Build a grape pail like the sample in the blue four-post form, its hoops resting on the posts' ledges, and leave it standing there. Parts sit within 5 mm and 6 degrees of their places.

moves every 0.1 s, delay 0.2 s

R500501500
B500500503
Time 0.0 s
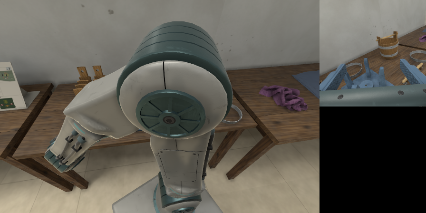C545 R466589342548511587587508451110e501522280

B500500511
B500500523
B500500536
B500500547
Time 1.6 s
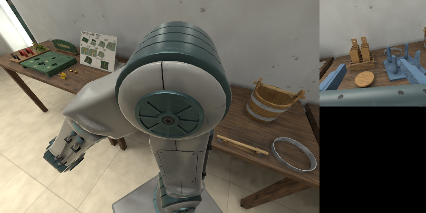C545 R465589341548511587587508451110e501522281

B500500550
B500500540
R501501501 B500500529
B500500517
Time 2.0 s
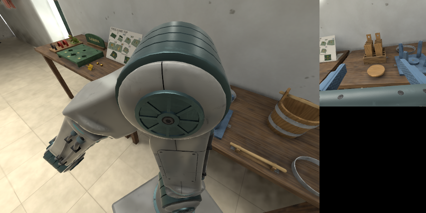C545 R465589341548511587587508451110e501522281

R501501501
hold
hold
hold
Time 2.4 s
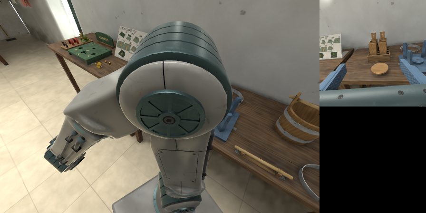C545 R466589342548511587587508451110e501522280

B500500500
B506500500
B519500500
B536500500
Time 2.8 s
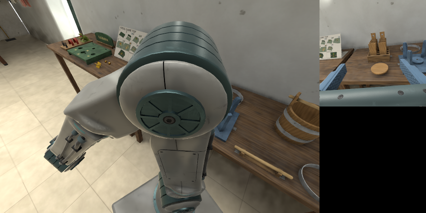C545 R466589342548511587587508451110e501522280

B548500500
B552500500
B548500500
B537500500
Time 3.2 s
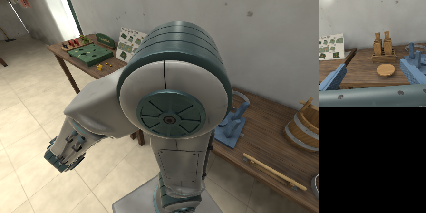C546 R466589342548511587587508451110e503522278

B521500500
B506500497
B499500489
B498500477
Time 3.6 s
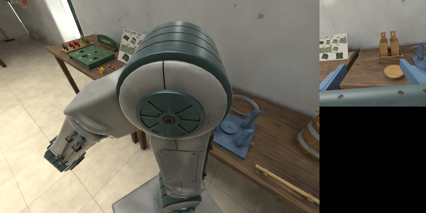C546 R466589342548511587587508451110e502522280

B500500463
R501501501 B500500452
R501501501 B500500443
B500500435
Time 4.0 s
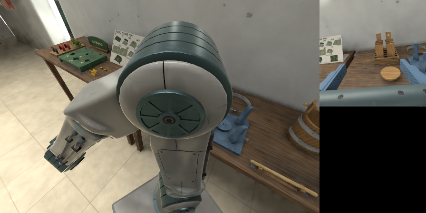C545 R466589342548511587587508451110e501522280

B500500428
B500500422
R501501500 B500500419
B500500417
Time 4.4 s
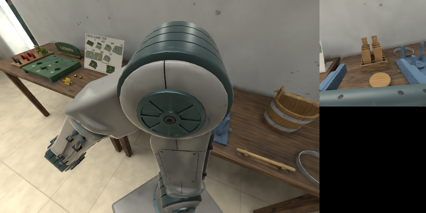C546 R466589342548511587587508451110e501522280

B500500418
B500500419
B500500423
B500500429
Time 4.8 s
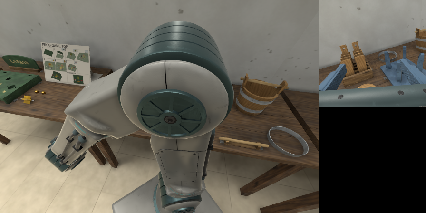C546 R466589342548511587587508451110e501522280

B500500437
B500500446
B500500456
B500500467
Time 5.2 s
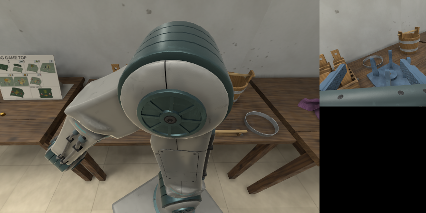C546 R466589342548511587587508451110e501522280

R499501499 B500500479
B500500491
hold
hold
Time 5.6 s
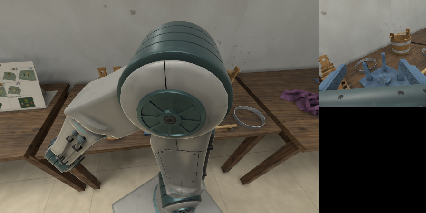C546 R466589342548511587587508451110e501522280

R492507500503502507500 B500500500
R482513500507504515500
R472519499511506522500
R467523499513507526497
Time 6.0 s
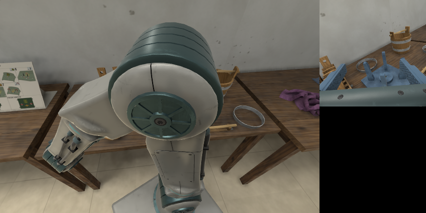C546 R463590342549512587585515450110e499522280

R465526499514508528500
R464528499514508529496
R463530499513507529500
R463532499513507529493
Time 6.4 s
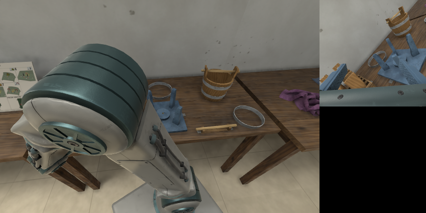C545 R450600341553514584567554449103e481527278

R462535499514507529500
R461537499514507528490
R461540499513507527500
R464543500512506526493
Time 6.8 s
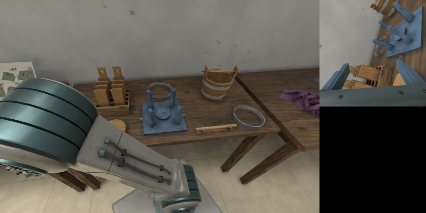C546 R434613341555519582532585459086e462536276

R469546501510505522500
R475547503508504518497e467533494
R484548505506503513500
R492546507504502509500
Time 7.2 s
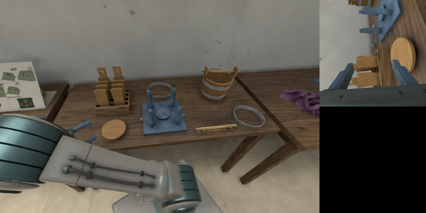C545 R420631341554524580498596473076e445549275

R499538507
R502527505500500502500
R502514502
R501505501
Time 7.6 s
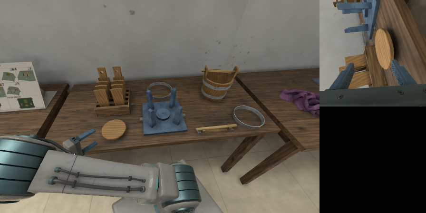C546 R417649344554525580487597479076e434562274

hold
hold
R503507504
R506512509
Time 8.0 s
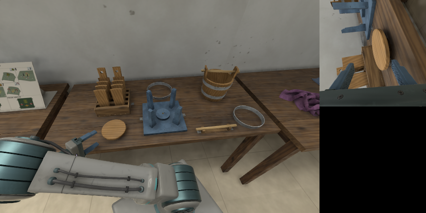C546 R417651344554526580486597478076e432564275

R508515513
R509513515
R511509517
R511505518
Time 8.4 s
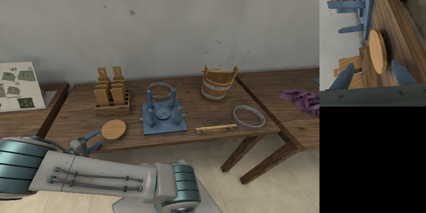C545 R420655348554526580486597478076e431566276

R510503516
R509502513
R505501507
hold
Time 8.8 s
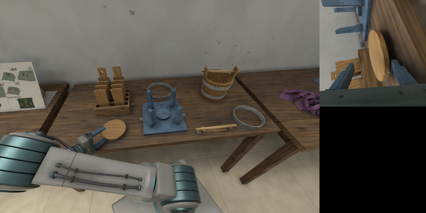C546 R424657355554526580486597478076e430567279

R500501500
R500501500500500500486
hold
hold
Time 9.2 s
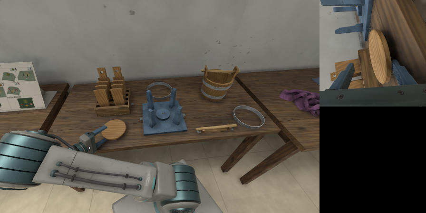C545 R425657356554526580486597478075e430567280

hold
R501501500500500500480
hold
hold
hold
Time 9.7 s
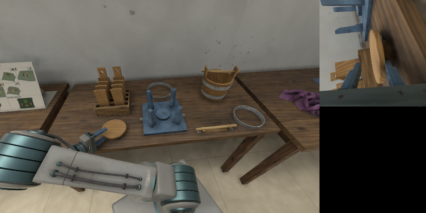C545 R425657356554526580486597478042e430567280

R500501500500500500482
hold
hold
hold
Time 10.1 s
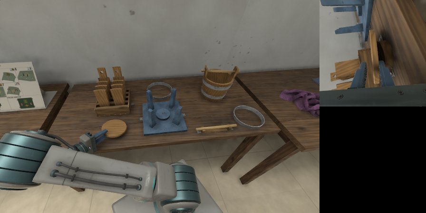C546 R425657356554526580486597478024e430567280

R500501500500500500485
hold
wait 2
R500501500500500500494
R500501500500500500494
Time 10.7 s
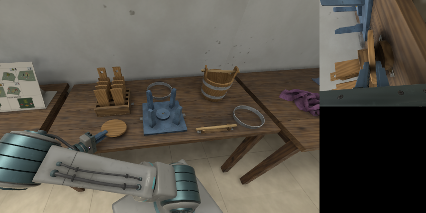C546 R425657356554526580486597478012e430567280

R500501500500500500494
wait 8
R501490501
R502476501
R507462503500503500500
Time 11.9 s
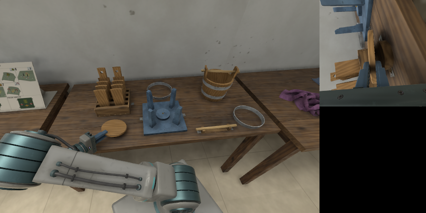C546 R425657356554526580486597478011e430567280

R512454505501507500500
R519452509501510500500
R525453512501512500500
R531457516500514499500
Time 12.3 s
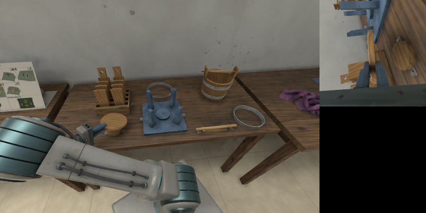C546 R428640358558526577484596479011e437557281

R534462518500515499500
R539470521501515499500
R544478523501515500500
R547486525501514500500
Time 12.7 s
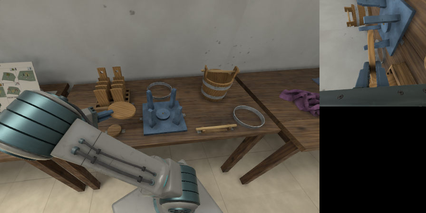C546 R441623364573526563481597482011e447547286

R548491526500513500500
R547494526500513499500
R547494526500513499500
R547495526500513500500
